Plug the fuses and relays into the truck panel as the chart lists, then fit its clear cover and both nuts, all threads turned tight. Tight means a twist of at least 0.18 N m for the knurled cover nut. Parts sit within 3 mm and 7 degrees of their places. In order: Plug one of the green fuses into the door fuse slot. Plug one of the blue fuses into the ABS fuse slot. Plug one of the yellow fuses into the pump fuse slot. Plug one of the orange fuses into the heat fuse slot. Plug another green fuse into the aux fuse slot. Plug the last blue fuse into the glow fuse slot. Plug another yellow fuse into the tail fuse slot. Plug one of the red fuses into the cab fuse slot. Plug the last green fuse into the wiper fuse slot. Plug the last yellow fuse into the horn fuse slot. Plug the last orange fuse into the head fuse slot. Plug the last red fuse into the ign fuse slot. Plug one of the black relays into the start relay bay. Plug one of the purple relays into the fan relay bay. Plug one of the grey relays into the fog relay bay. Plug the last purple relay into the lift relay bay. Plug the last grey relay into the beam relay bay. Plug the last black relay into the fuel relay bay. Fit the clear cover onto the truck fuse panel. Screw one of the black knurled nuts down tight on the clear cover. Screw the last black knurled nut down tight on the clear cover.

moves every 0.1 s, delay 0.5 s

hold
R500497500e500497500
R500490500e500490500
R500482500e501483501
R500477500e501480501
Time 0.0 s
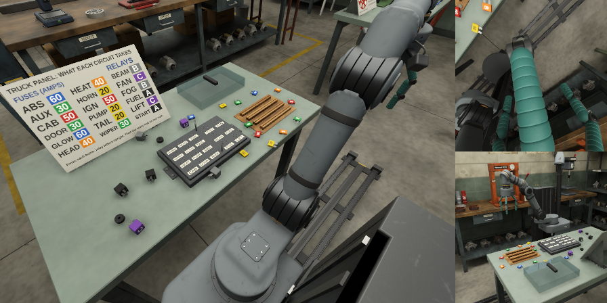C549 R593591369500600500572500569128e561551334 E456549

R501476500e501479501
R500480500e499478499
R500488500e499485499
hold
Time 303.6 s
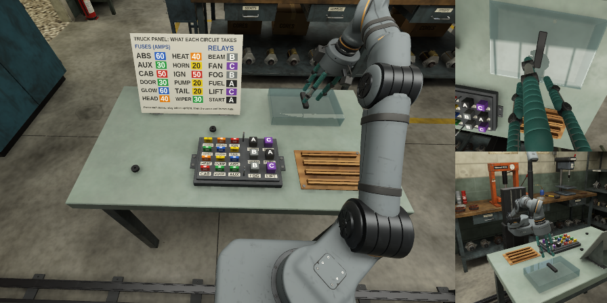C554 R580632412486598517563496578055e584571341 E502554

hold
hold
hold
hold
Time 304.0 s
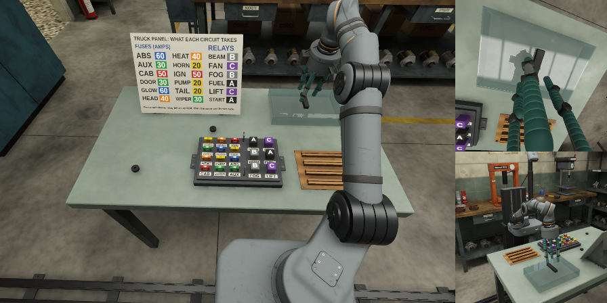C554 R580637419500599517553486583055e575576349 E502554

hold
R499500500
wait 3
R502505502
R504510504500500499500
R504517505
R502520504
R500516503
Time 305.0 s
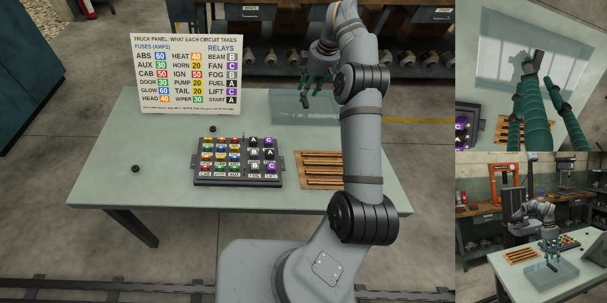C554 R580637420500598518553485583055e575576349 E502554

R500510502
hold
hold
R500502500500500500474
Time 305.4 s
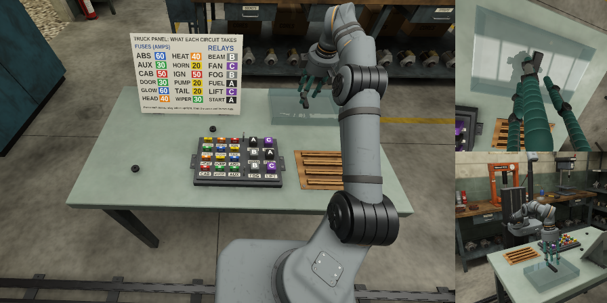C554 R581642421501598518553485583055e575578350 E502554

hold
hold
R501501501
hold
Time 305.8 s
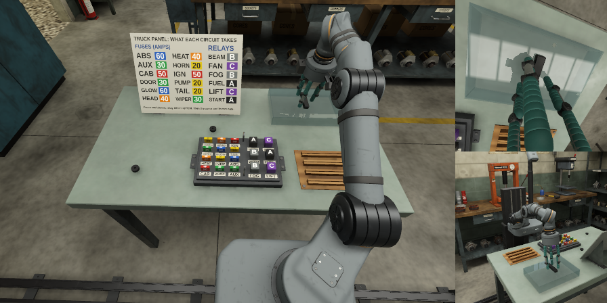C554 R581646422501598518553485583055e576580351 E502554

hold
hold
R500500500500500500496
hold
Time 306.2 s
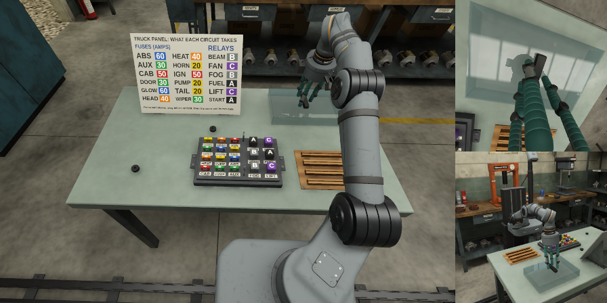C554 R581646422501598517553485583041e576580351 E502554

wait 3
R500494500500500500490
R499486500
R495473496
R489464489
R479463479e491478482
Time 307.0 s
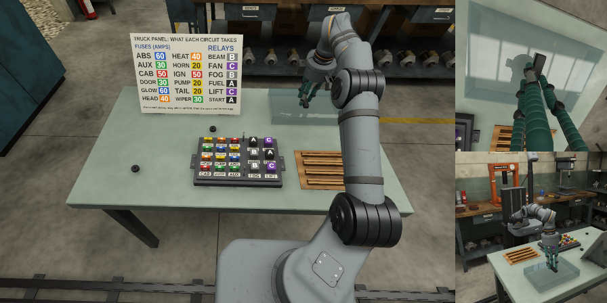C554 R581646422501598518553485583031e576580351 E502554

R470468471e490477473
R465474466e488474470
R463478464e488475468
R461482463
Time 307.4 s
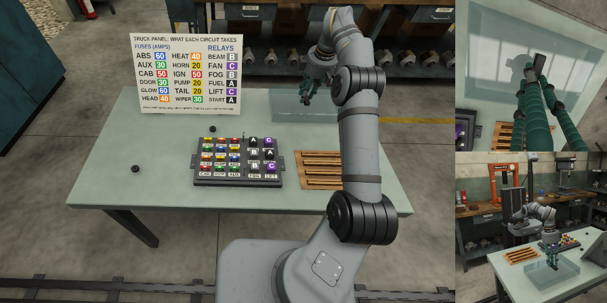C554 R580641421501598517553485584031e575578350 E502554

R461485462
R460487461
R460488461
R460490462
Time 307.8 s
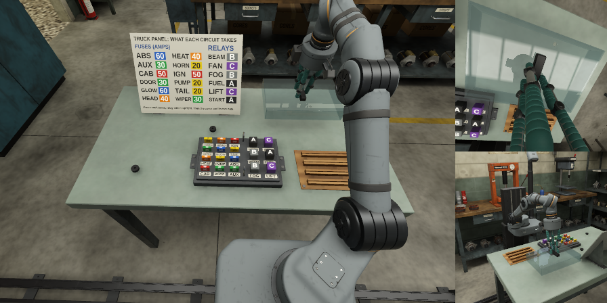C554 R569627410502598518553484583031e570567340 E502554

R460491462
R460493461
R460494461
R460497461e488498479
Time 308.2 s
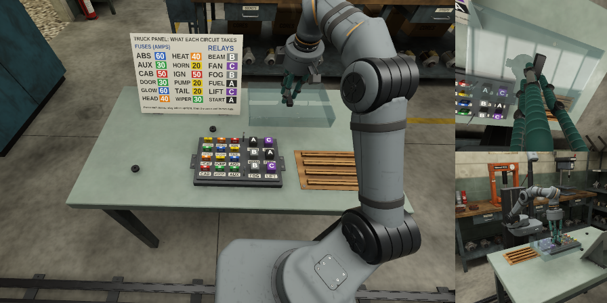C554 R552621395501598518553484583031e565558325 E502554

R460499462e487499482
R461503463
R464507466
R474518474
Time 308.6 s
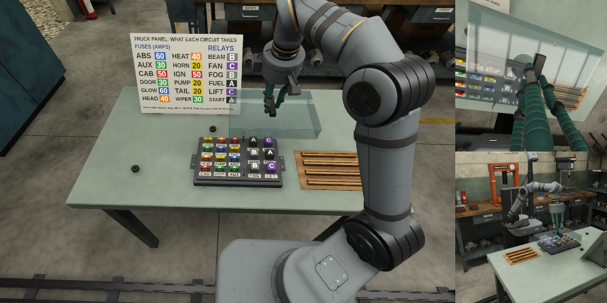C554 R535617378501598518553484583031e560553313 E502554

R485527484
R494531493
R498530498
R500522500
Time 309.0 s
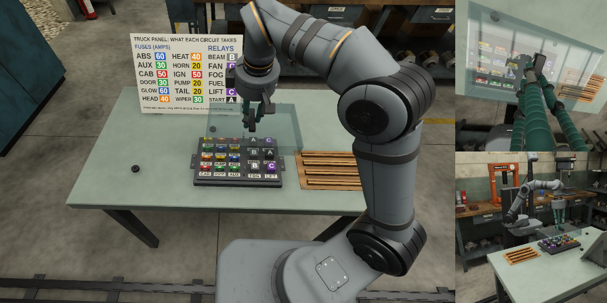C554 R517617362501598518553484583031e554551305 E502554

R501513500
hold
hold
R500499500
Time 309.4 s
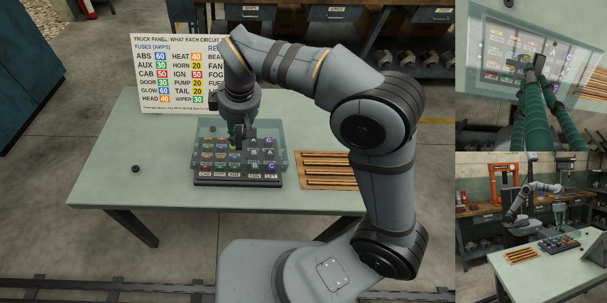C554 R509628355501598518553484583031e551553301 E502554

hold
hold
R499501499
R498503497500500499500
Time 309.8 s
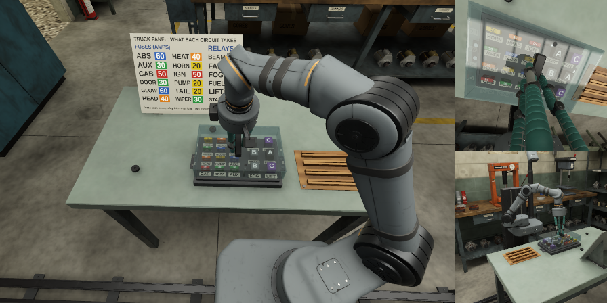C554 R509635354501598517553485583031e550554301 E502554

R499505497
R500506499
R501506500
R500505500
hold
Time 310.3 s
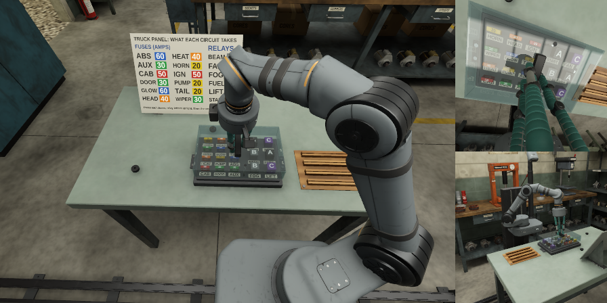C554 R509636354501598517553485583031e550555301 E502554

R500500499
hold
hold
R500501500
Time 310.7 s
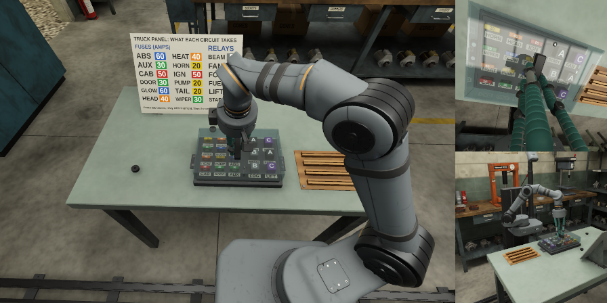C554 R509639354502598517553484584031e550555301 E502554

R500504500
R500505500
R500503500
R501502500500500499500
hold
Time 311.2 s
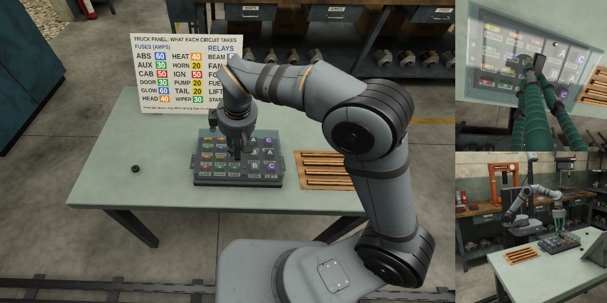C554 R509639354502598517553484584031e549555301 E502554

hold
R500503500500500499513
hold
hold
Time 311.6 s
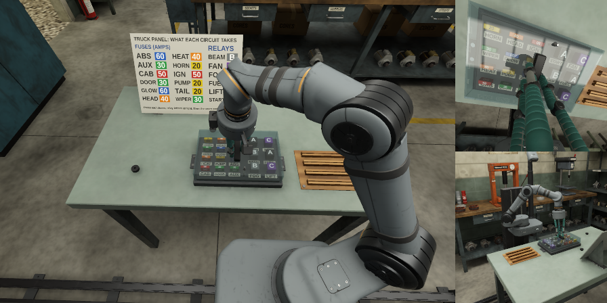C554 R509641354501598518553485583031e549556302 E502554

hold
hold
R501502500
R501498500
R501492500
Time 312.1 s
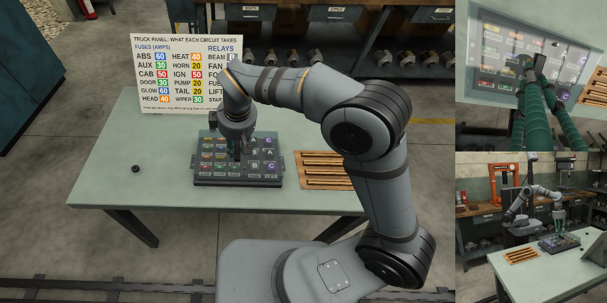C554 R509641354501598517553484583034e549556302 E502554

R497484505499496499500
R492480514498488498500
R487484525497480497500
R483490533496473496500
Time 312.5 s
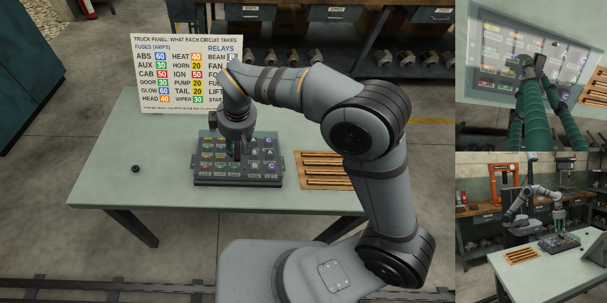C554 R509641354502598517553484583043e549556302 E502554

R480496537495469496500e475514542
R479500539495468497500e472519544
R479504539495467497500
R480509539496467498500
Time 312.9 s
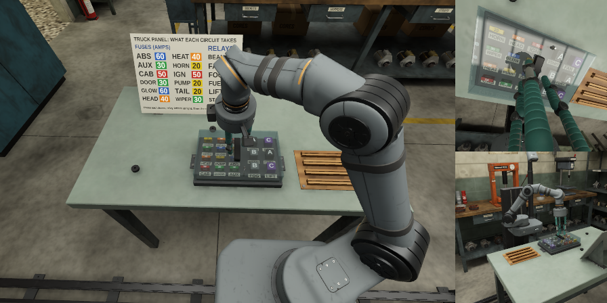C554 R507635357502599516546485588044e548555305 E502554

R480516538496469499500
R481523536496470499500
R484530530497474500500
R488535522499482500500
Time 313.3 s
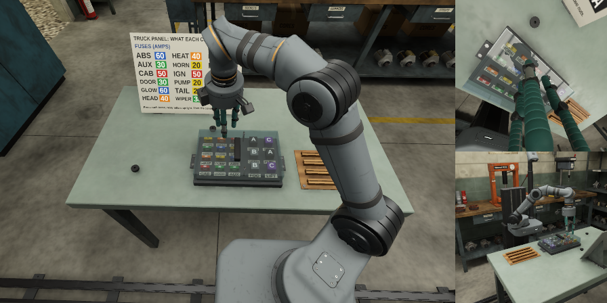C554 R500632371501600509504491600044e539560322 E502554

R494531513500489500500
R498523506
R500513503501499501500
R500505501
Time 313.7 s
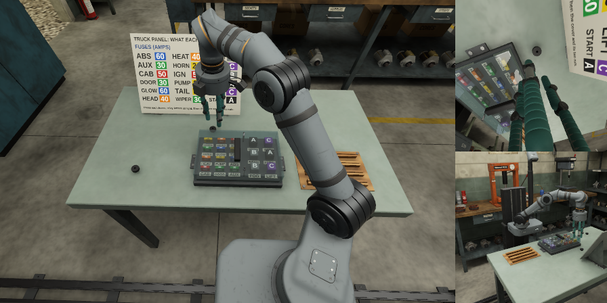C554 R491638387501600501458499591044e526569340 E502554

hold
hold
hold
R501505500
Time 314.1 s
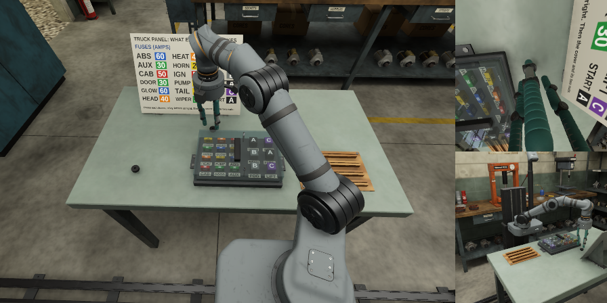C554 R488651394501600499442501581044e521577346 E502554

R501510500501500500500
R500515500e501509500
R499516500e501510500
R500513500e501509501
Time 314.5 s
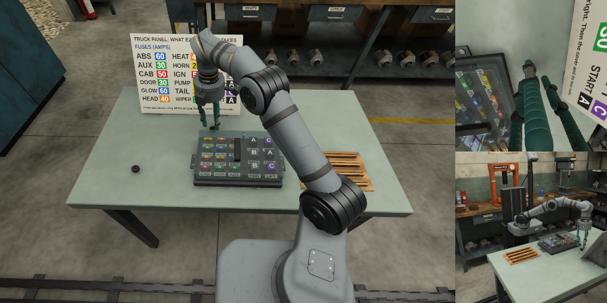C554 R488652394500600500442500581044e521577346 E502554

R500508500
hold
hold
R500500500500500500497
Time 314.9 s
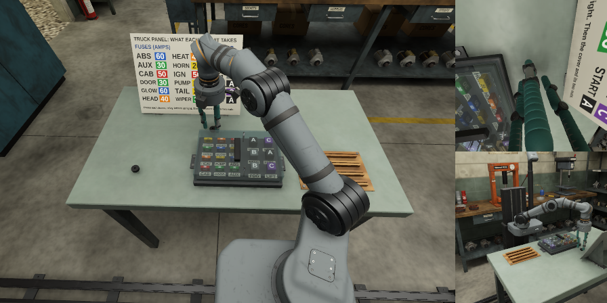C554 R488656394500600500442500581044e522579346 E502554

hold
R500500500500500500479
hold
hold
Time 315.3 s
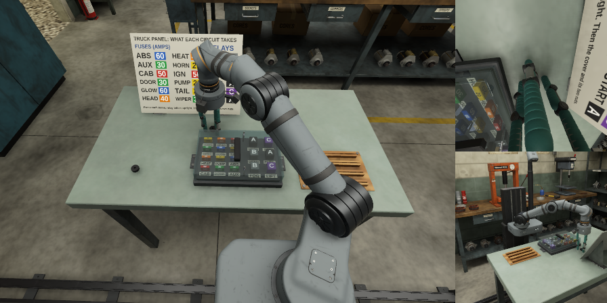C554 R488660394500600500442500581044e522582346 E502554

hold
hold
hold
R500500500500500500497
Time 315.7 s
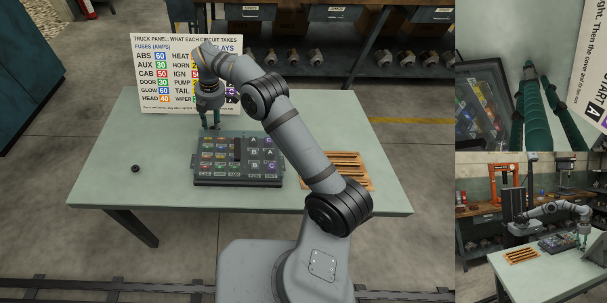C554 R488660394500600500442500581037e522582346 E502554

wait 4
R500496500500500500490
R500491500500500500490
R500486500500500500490
R500484500
R500487500
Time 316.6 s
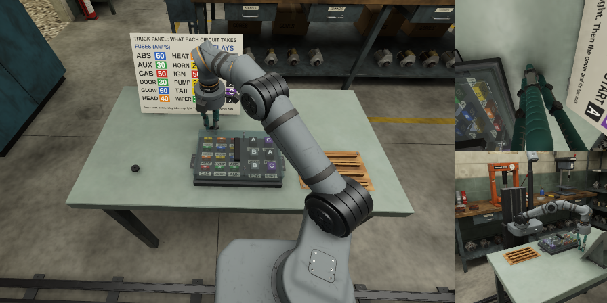C554 R488660394500600500442500581025e522582346 E502554

R500492500
hold
hold
hold
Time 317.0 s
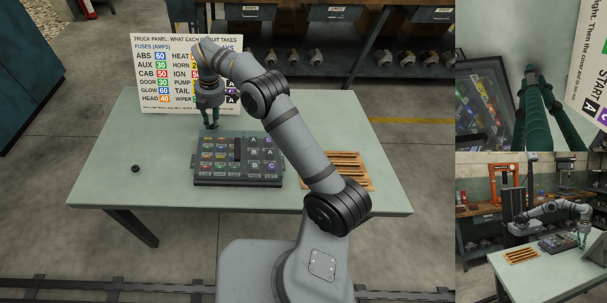C554 R488656394500600500442500581024e522580346 E502554

hold
R500492499500499500500
R501483497500498500500
R505471489500495500500
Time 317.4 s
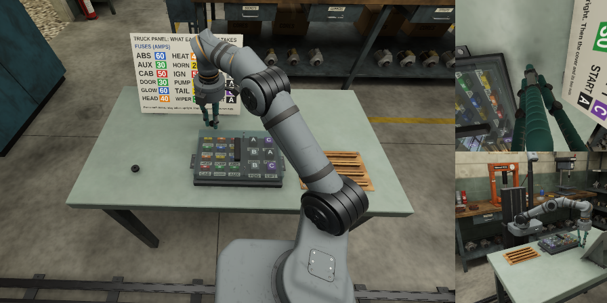C554 R488652394500600500442500581024e522578346 E502554

R511463479500490499500
R517463467500484499500
R521469457499479499500
R524478451498477499500
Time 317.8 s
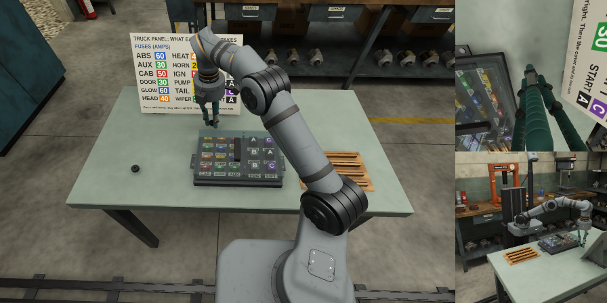C554 R488650394500600500441500581024e522577346 E502554

R525485449498476499500
R525491449498475499500
R526496448498474499500e532482460
R526501448498474499500e531484460
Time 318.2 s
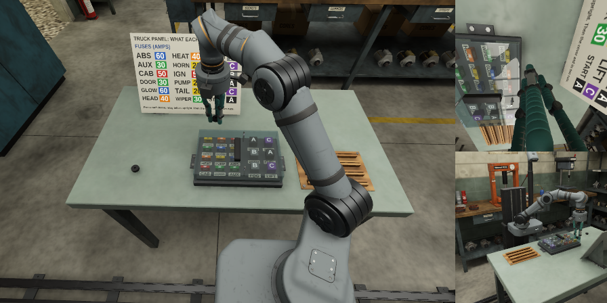C554 R493635383500600502427499569024e527566337 E502554

R525504449498475500500e530486461
R522508455498478500500
R518512463498482499500
R511513477499489499500
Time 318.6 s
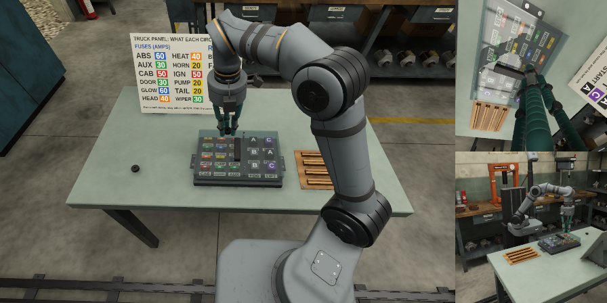C554 R504629362500600501408500538024e541554320 E502554

R505513490499495500500
R502508497
hold
hold
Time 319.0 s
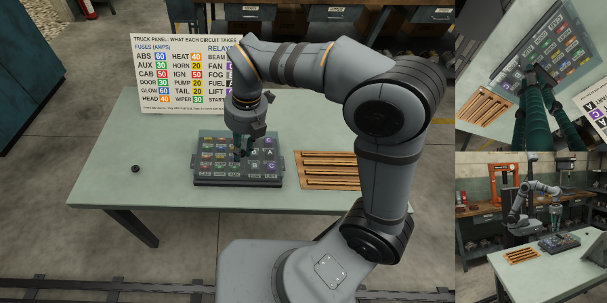C554 R514632341500600501400500504024e554548303 E502554

R499503499
R499506499
R499507500
R500508500
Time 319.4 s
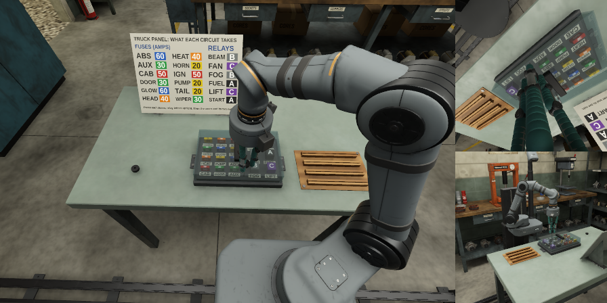C554 R516636337500600500400500497024e557547298 E502554

R500508500
R500506500501500500500
R500503500
hold
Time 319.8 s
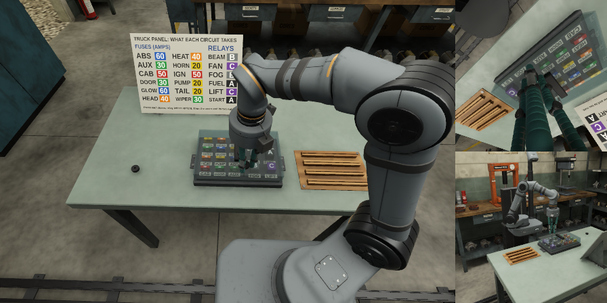C554 R516638337500600500400500497024e556547299 E502554

hold
R500501500500513500500
R500501500500528500500
R500501500500542500500
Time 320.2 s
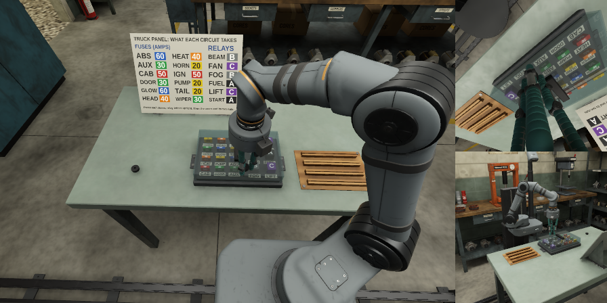C554 R515641337500600500400500497024e556548299 E502554

R500501500500552500500
R500501500500556500500
R500501500501557500500e498506497
R500501500501557500500
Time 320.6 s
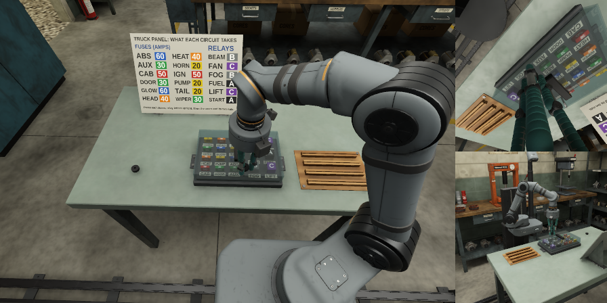C554 R515641337500600500401500510024e556548299 E502554

R500501500501557500500
R500501500500558500500
R501501500500558500500
R501501500501557500500e499506496
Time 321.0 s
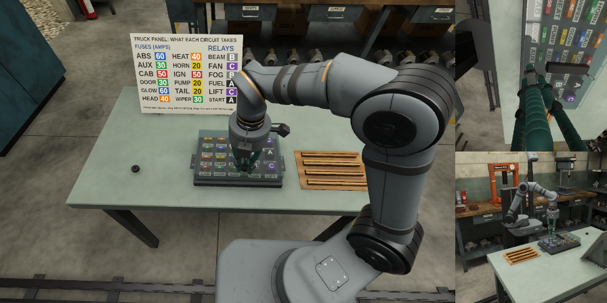C554 R515641337500600500435500576024e556548299 E502554

R501501500501557500500
R501501500501557500500
R500501500501558500500
R501501500501558501500e501498500
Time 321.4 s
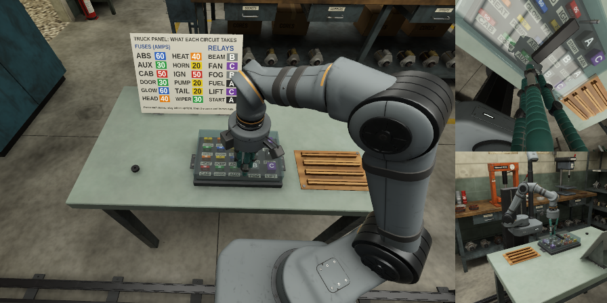C554 R515641337501600500516500599024e555550298 E502554

R501501500501557500500
R501501500501557500500
R501501500501557500500e500500499
R501501500501557500500
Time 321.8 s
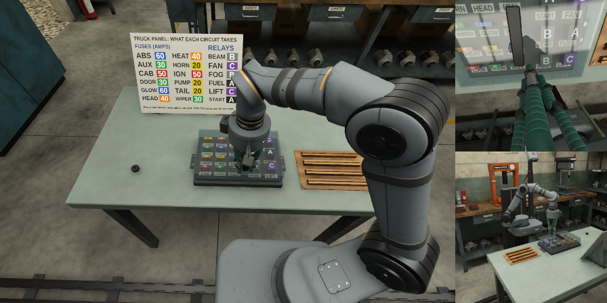C554 R515641337501600500585499553024e555552297 E502554

R501501500501558500500
R500501500501558500500e500500499
R500501500501557500500
R500501500501557499500e500499499
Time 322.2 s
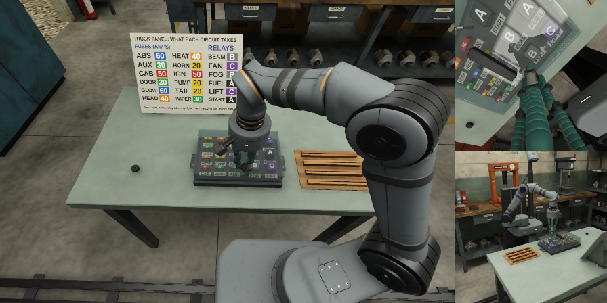C554 R516641337500600500596499471024e555552297 E502554

R500501500501557499500
R501501500501557499500e500498500
R500501500501556499500
R500501500501547499500
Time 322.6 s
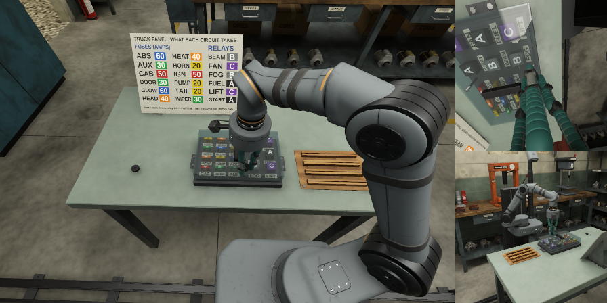C554 R515641337500600500540500408024e555552297 E502554

R500501500501535500500
R500501500500519500500
hold
hold
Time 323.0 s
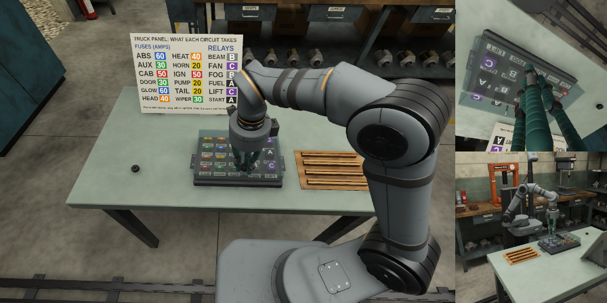C554 R516641337500600500457500409024e555552297 E502554

R500501500500500500513
hold
hold
hold
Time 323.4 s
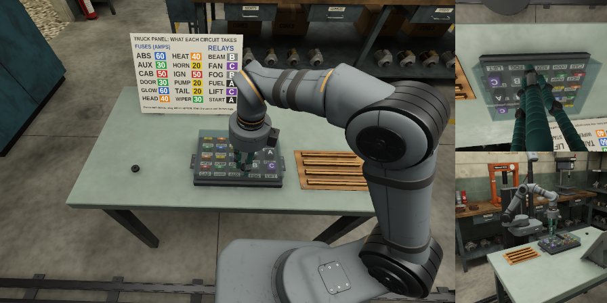C554 R515641337500600500423500436024e555552296 E502554

R500499500500499500500
R500494500500497500500
R500489500500493500500
R500490500500483500500
